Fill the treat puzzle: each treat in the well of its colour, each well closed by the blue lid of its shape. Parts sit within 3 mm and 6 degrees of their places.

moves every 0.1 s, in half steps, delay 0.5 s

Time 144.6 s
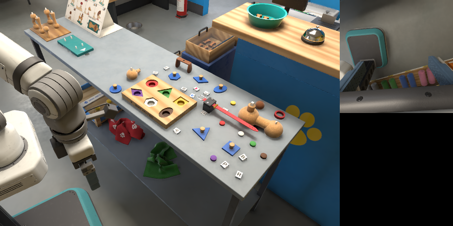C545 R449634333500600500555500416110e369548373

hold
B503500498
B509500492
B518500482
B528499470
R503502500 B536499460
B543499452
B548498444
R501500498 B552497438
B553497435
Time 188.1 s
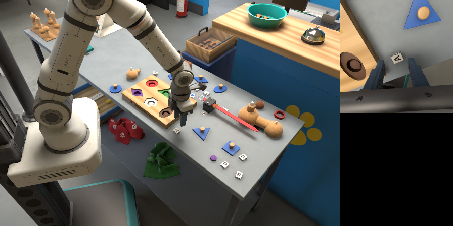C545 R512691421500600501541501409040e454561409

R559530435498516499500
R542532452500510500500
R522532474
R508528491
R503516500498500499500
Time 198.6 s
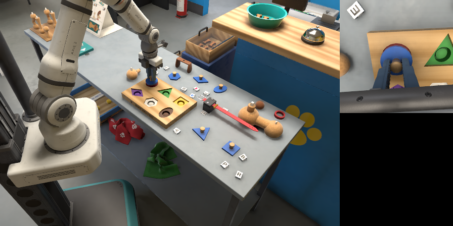C545 R475692496500600500575500434019e437563446

R500510500
R500510500
hold
hold
hold
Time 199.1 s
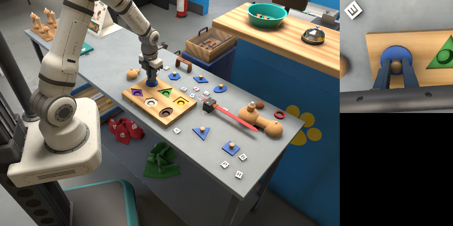C545 R475694496500600500575500434019e438564447

R498500499500500500511
hold
hold
hold
hold
hold
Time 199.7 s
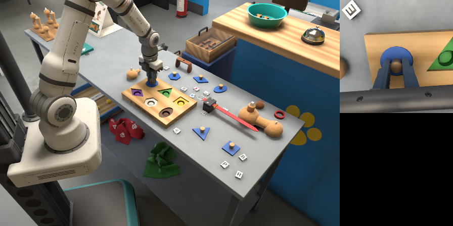C545 R475695496500600500575500434019e438565448

R500494500
R500486500
R506476502
R515468510
R532472525
R551486542
R566504555500500500508
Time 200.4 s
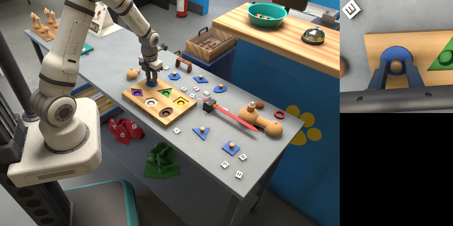C545 R475695496500600500575500434030e438564447

R575518563
R574526561
R569532557
R559532548
R545530536
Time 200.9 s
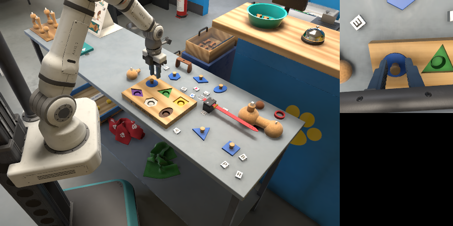C545 R483689502500600500575500434030e441568450

R527526521
R512526510
R503520503
hold
hold
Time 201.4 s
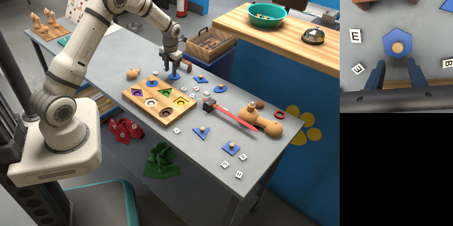C545 R500696517500600500575500434038e452582460

hold
hold
R500500500500500500476
hold
hold
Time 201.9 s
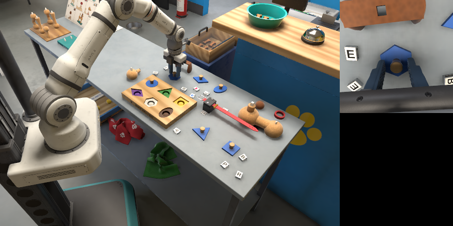C545 R502701519500600500575500434038e454586462

hold
hold
hold
R498492499
R498480499500500500492
R494462489500504500500
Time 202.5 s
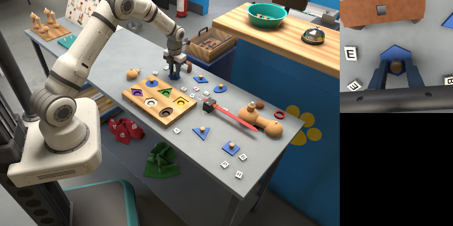C545 R502701519500600500575500434022e454586462

R485448471500512500500
R473444445500522500500
R463452420500526500500
R455464405500528500500
R452476397499530502500
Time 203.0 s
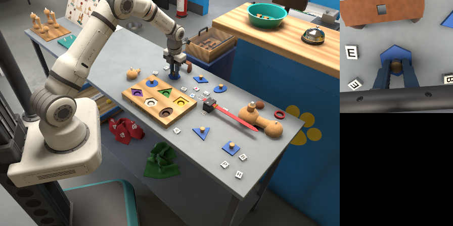C545 R502699518500600500575500434020e453583460

R449486397499530502500
R450494396499530502500
R450498396500530500500
R450502396500530500500
R453508404499526502500
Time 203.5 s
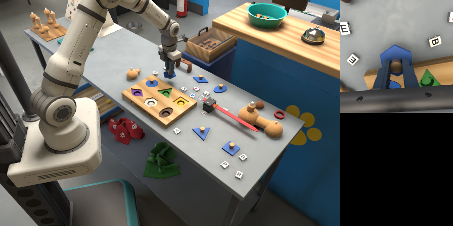C545 R494687500501600501560500420019e444567446

R459512416499524502500
R469514438499516502500
R482516463498508499500
R492514482
R498508493
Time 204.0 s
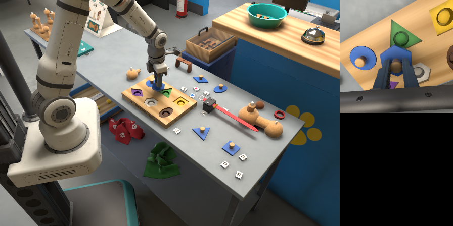C545 R481686473500600501536501407019e435556431

hold
hold
hold
hold
R500506500
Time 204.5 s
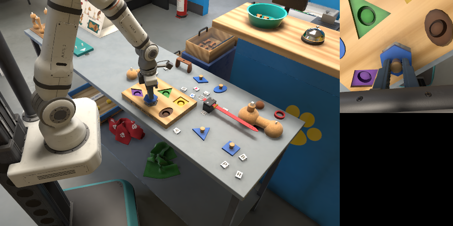C545 R476690462501600500527500404019e434555427

R502512501
R502514501
R500510500
R498508499
R500508500
R500508500
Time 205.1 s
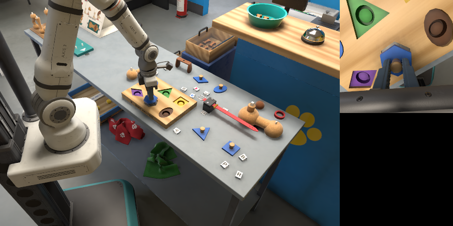C545 R476691462501600500527500404019e435555428

R500508500
R500508500
R500508500
R500506500
hold
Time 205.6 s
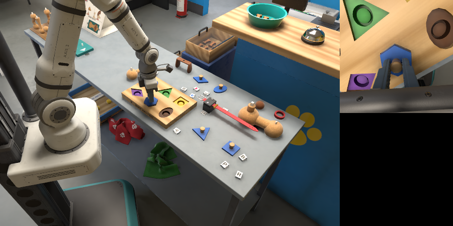C545 R476694462501600500527500404019e437556429

hold
hold
R500500500500500500511
hold
hold
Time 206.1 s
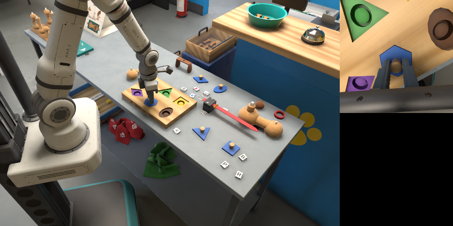C545 R476695462501600500527500404019e438557430

hold
R500498500
R500490500
R500478500
R500462500
R504452495
R527460478
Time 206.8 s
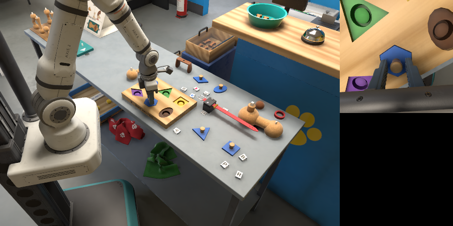C545 R476695462500600500527500404030e438557430

R553476461500500500508
R576486446
R586486437
R590484433
R592486431
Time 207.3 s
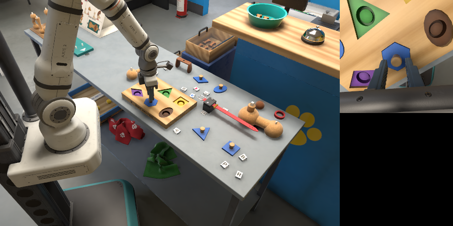C545 R477687461501600500527500404030e433554425

R590488433
R592490434
R592492431
R592494431499500502500
R592498431
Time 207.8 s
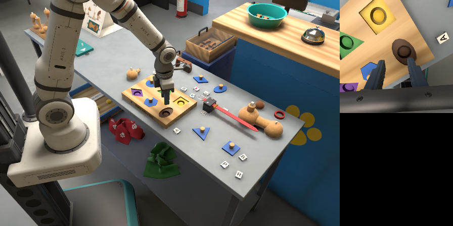C545 R497683446500600501527500404038e441555418

R590502433
R590506433
R590510433
R589520434
R588530436
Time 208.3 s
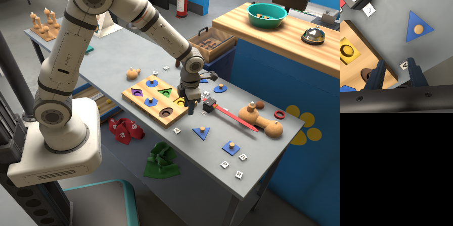C545 R521681429499600500527501404038e455561412

R580544442
R567558450
R547562467
R526558483
R510544495
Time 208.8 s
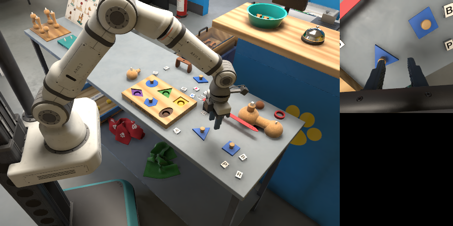C545 R545684412499600500527501404038e471573405

R501532498
R498518499
hold
hold
hold
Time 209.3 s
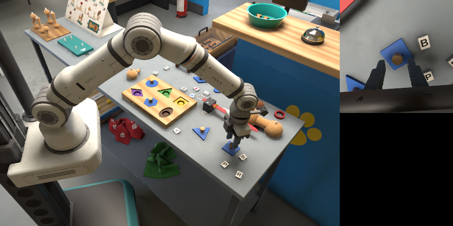C545 R558698403499600500527501404038e482586402

R500498500500500500476
hold
hold
hold
hold
hold
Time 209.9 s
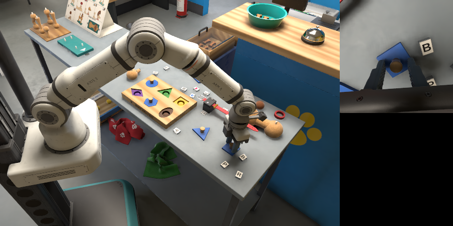C545 R558702402500600500527500404038e483587401

R500498500500500500492
R497486503
R493472508
R481460525
R465458546
R447460568
